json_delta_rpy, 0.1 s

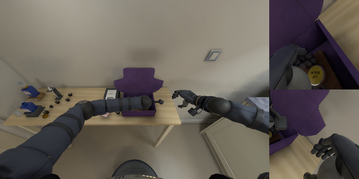R 474 -270 182, 27 10 -96, 89 36 29, 45, tips 15 17 124, 21 77 125, 4 77 125, -12 78 122, -27 80 109. L 539 -74 37, 0 0 -100, -100 -1 0, 58, tips 15 -10 125, 21 -83 126, 4 -83 125, -12 -83 122, -27 -85 109. Base. Head 0 46. Camera 131 0 648, 70 0 -72, 0 -100 0

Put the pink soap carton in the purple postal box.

{"left": {"position": {"x": 0.1, "y": -0.1, "z": 3.0}}}
